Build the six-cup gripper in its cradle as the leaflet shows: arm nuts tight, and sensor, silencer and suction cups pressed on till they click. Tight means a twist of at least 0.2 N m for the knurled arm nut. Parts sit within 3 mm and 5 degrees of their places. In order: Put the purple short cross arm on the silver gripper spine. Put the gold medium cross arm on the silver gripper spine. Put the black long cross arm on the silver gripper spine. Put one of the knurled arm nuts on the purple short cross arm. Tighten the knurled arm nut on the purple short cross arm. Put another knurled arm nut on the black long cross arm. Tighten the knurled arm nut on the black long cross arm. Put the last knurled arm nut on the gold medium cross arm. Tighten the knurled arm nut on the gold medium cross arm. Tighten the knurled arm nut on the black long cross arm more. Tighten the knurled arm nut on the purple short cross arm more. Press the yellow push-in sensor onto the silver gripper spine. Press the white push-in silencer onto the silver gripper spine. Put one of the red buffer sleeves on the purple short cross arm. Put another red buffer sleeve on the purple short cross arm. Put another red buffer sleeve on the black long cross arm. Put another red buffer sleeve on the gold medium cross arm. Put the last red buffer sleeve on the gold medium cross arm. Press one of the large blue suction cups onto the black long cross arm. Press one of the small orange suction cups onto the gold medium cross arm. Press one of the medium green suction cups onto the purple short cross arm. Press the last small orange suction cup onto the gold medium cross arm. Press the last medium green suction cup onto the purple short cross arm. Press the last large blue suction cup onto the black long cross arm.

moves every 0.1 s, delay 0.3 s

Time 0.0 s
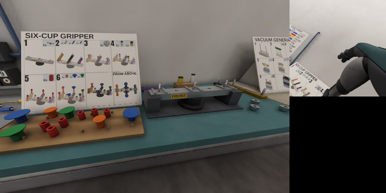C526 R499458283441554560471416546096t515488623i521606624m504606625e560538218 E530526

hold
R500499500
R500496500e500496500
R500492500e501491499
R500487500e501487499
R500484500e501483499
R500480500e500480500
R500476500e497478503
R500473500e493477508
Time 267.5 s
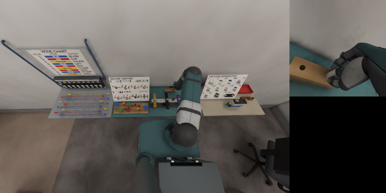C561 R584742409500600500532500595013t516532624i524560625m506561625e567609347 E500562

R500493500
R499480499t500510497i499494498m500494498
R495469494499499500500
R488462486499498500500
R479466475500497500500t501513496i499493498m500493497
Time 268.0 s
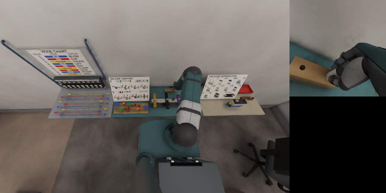C561 R584740409500600501532500595011t516534623i523560625m506561625e567605347 E500562

R472477465500497500500t501515495i499492498m500492497
R468487459499496500500t501517494i499491497m500491496
R465492458499495500500
R463494460499494500500t501518494i498491497m500490496
R460494462499493500500
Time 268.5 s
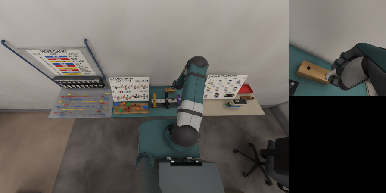C561 R574724397500600501528499596012t516533623i524560625m506560625e562585345 E500562

R458496465500492500500
R455500468500491501500
R460508474499491501500
R470517480499493500500
R482518487500496500500
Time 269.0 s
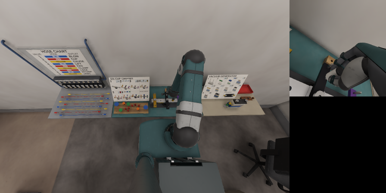C561 R553721376501600501515499599011t515533624i524559625m506560625e551580345 E500562

R491509494
hold
R499500500500500500500
hold
R500504500
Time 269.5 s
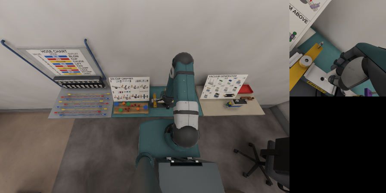C561 R542727369500600500506500600011t515533624i524559625m506560625e545586347 E500562

R499509501
R499513501
R499513500
R500514499
R500517500
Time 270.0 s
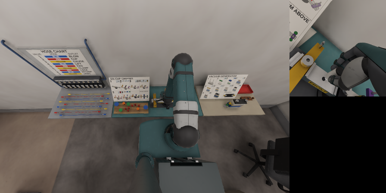C561 R542729369500600500506500600011t515533624i524559625m506560625e544590349 E500562

R500514500
R500508500
hold
R500507500499500500500
hold
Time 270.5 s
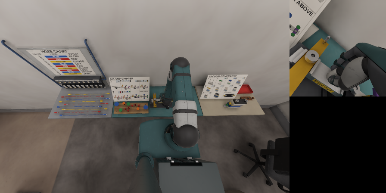C561 R542735370500600501506499600011t515533624i524559625m506560624e544595351 E500562

R500501501500500500500
hold
hold
hold
R500500500
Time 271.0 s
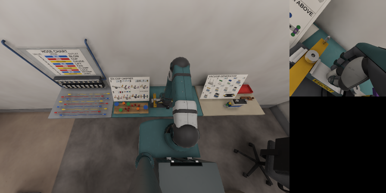C561 R542735369500600501506499600011t515532624i523558625m506559625e545595350 E500562

hold
hold
hold
hold
Rt501510497i499496498m500495498
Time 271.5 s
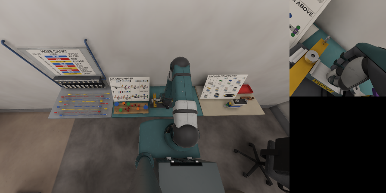C561 R542734369500600501506499600011t515532624i524558625m506560625e544594350 E500562

Rt500501500i500500501m500499500
Rt500498500i500502500m500502500
Rt500496500i500504500m500504500
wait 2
Rt499500500i500502500m500502500
Rt500500501i500502500m500502500
R500496500i500502500
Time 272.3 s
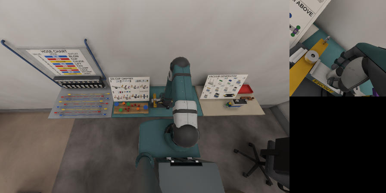C561 R542735369500600501506499600020t515528624i524563625m506564625e544595350 E500562

R500489500499500500500
R499481500499499500500
R496473499
R484475497500496500500
R467486494500491500500
R455498492500487500500
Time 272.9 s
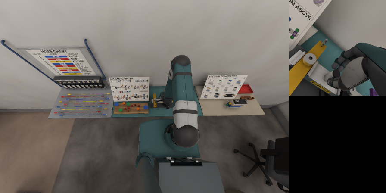C561 R541729369500600500505500600022t515528625i524565625m506566625e544586348 E500562

R450506492500486500500
R449511492500486500500
R449513491500486500500
R448514491500486500500
R448515491500486500500
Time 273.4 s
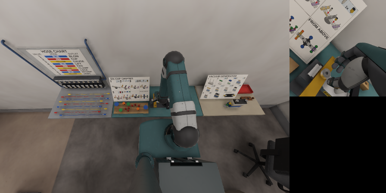C561 R522725365500600500485500599022t515528625i524565625m506566625e526585346 E500562

R448515491500486501500
R449515491500487501500
R454514491500488501500
R462513492500491500500
R474509495500494501500
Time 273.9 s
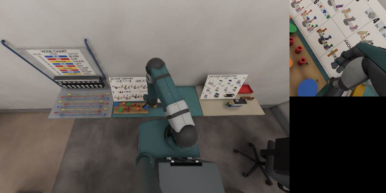C561 R495733361500600500460500592022t515528625i524565625m506566625e505593342 E500562

R487504497
hold
R499500499500500500500
R500500500
hold
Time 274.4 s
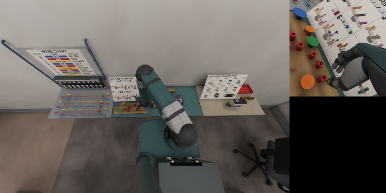C561 R481738359500600500449500586022t515528625i524565625m506566625e497597338 E500562

R500507500
R499520499
R499527499
R500527499
R500520500
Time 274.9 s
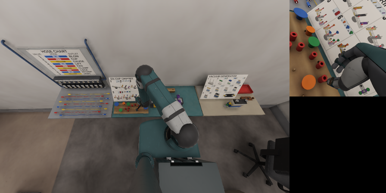C561 R481740359500600500449500586022t515528625i524565625m506566625e497601339 E500562

R500509500
hold
hold
hold
Rt500507499i500496500m500496500
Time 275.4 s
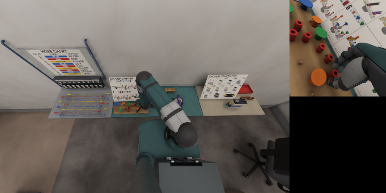C561 R480750358500600500449500586022t515528625i524565625m506566625e496610339 E500562

hold
Ri500496500m500496500
Rt500501500i500501500m500501500
Ri500501500m500501500
Rt500501500m500499500
R501498500m500499500
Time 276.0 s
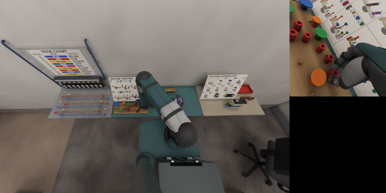C561 R480750358500600500449500586013t515534624i524562625m506562625e496610339 E500562

R503487500i500499500
R506473501500501500500
R515464503500504500500m500499500
R525461506500506500500
R536466508500509500500
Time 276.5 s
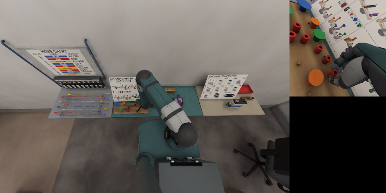C561 R482744358500600500450500586013t515534624i524562625m506562625e497604339 E500562

R544475510500512500500
R549481511499513500500
R551484512499514499500
R552487512500514500500
R553488511500514500500
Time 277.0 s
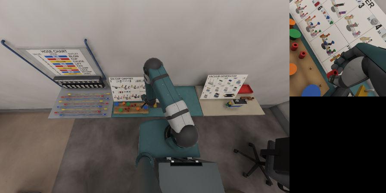C561 R501728363500600500466500594013t515534624i524562625m506562625e512588343 E500562

R553489511500514499500
R553490511500514499500
R553490512500514500500
R554489512500514500500
R554489512500514499500
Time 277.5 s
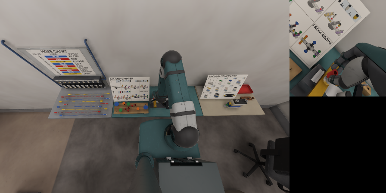C561 R528722368500600500492500600013t515534624i524562625m506562625e534581346 E500562

R554490511500513499500
R553491511500513499500
R553493511500513500500
R554494511500512500500
R555496511500511499500
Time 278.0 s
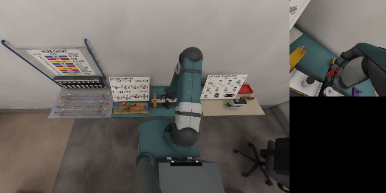C561 R556716375500600500518500598013t515534624i524562625m506562625e554575343 E500562

R554500510500511499500
R552505509500510500500
R544509508500508500500
R533511506501506499500
R519508503
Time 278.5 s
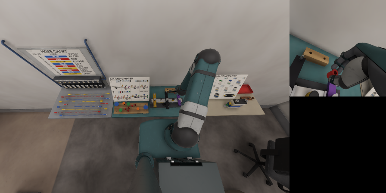C561 R583716381500600500538501592013t515534624i524562625m506562625e570576338 E500562

R507503500500501500500
hold
hold
R500507499
R500515499
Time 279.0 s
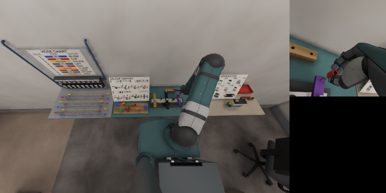C561 R592719382500600500544500590013t515534624i524562625m506562625e575580338 E500562

R500519500
R500519500
R500521499
R500521500
R500513500
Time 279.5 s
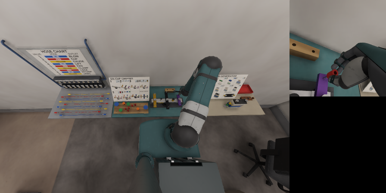C561 R592726382500600500544500590013t515534624i524562625m506562625e576587340 E500562

R500504500
hold
hold
hold
Rt500499500
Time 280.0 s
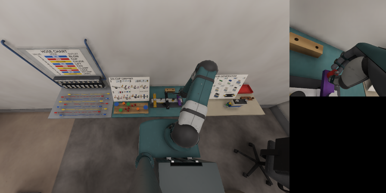C561 R592732382500600500544500590013t515534624i524562625m506562625e577592341 E500562

Rt500498500i500502500m500502500
Rt500495500i500505500m500505500
Rt500496500i500504500
Rt500496500i500502500m500502500
hold
hold
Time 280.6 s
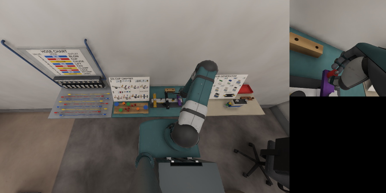C561 R592732382500600500544500590020t515530624i524566625m506566625e576592341 E500562

R500493500
R499481500
R489474498500498500500
R472475496500494500500
R457482496500491500500
R448492497500489500500
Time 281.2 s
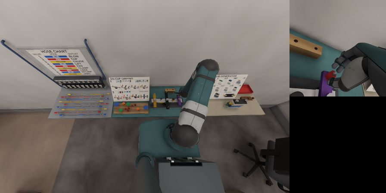C561 R592727382500600500543500590023t515528624i524566625m506566625e575586340 E500562

R444500498500488500500
R443504499500487500500
R442505499500487501500
R442506497500487501500
R442506496500486500500
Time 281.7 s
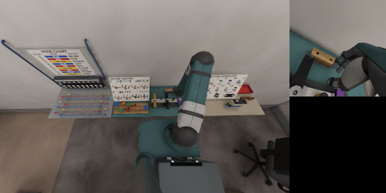C561 R567721380501600500526500597023t515528624i524566625m506566625e559581344 E500562

R442506494500486500500
R442506492500486501500
R443505490500486501500
R443505488500486501500
R443506486500486500500
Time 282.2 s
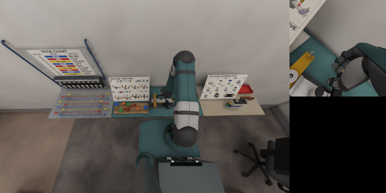C561 R537724378501600500500500600023t515528624i524566625m506566625e539583347 E500562

R444506485500486500500
R445506483500486500500
R445507482500486500500
R445509483500486500500
R445511484500486501500
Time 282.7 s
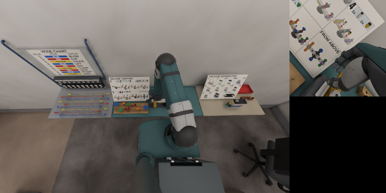C561 R508727371500600500474500596023t515528624i524566625m506566625e517587344 E500562

R446514484500487501500
R451516486500488500500
R459517490500490500500
R472513494500494501500
R487506496
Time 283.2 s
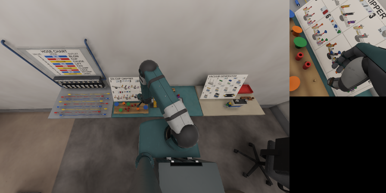C561 R480733363500600500450500586023t515528624i524566625m506566625e497593338 E500562

hold
R500500499
hold
R500507500
R500520500
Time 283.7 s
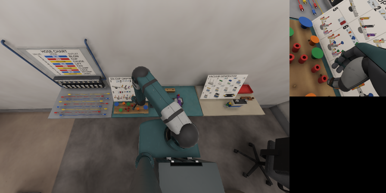C561 R470738361500600500443500582023t515528624i524566625m506566625e492597335 E500562

R500528500
R501528500
R501520500
hold
R500501500
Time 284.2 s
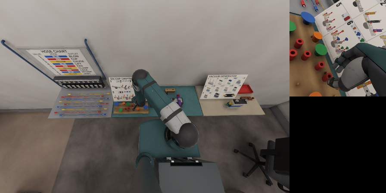C561 R470747361500600500443500582023t515528624i524566625m506566625e492607336 E500562

hold
R500500500
Rt500506500i500496500m500495500
hold
Rt500506500i500496500m500495500
Rt500501500m500499500
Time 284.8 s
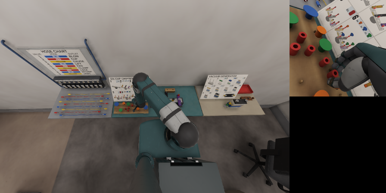C561 R470750361500600500443500582021t515529625i524565625m506565625e492610336 E500562

Rt500501499i500501500
Rt500502499i500499500m500498499
hold
Ri500499500
R502493500
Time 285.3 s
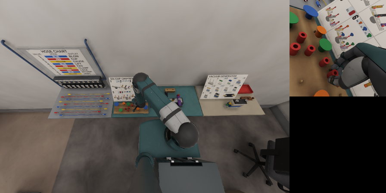C561 R470750361500600500443500582013t515533624i524562625m506561626e492609336 E500562

R506479500500501500500
R516470499500503500500
R530467499500506500500
R542470499499509500500
R549477499499511500500
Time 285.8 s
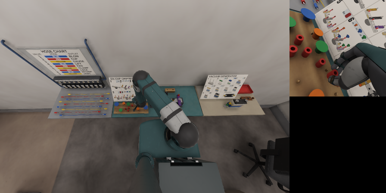C561 R474743361500600501445499584013t515533624i524561625m506561625e494602337 E500562

R552482499500512500500
R554485499500513500500
R555486498500514499500
R556487499500514499500
R556488499500515499500
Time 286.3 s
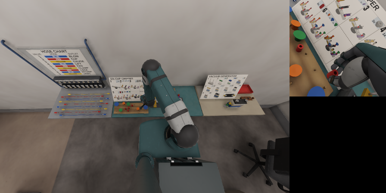C561 R499730360499600500464499593013t515533624i524561625m506561625e509590343 E500562

R556487499500516500500
R556488498499516500500
R556488499500516499500
R556488499500516499500
R556488499500517499500
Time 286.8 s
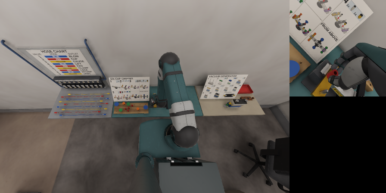C561 R527723358499600500491500600013t515533624i524561625m506561625e532584347 E500562

R557489498500517499500
R557489498500517499500
R557491498500516499500
R558493498500516499500
R558497498499516500500
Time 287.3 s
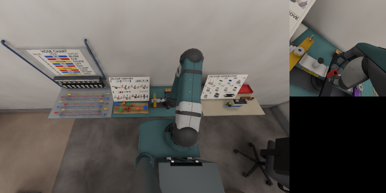C561 R556717358500600500522500598013t515533624i524561625m506561625e557577343 E500562

R557501498499515500500
R552506498500513499500
R543511497500510499500
R529510498500507499500
R514505498
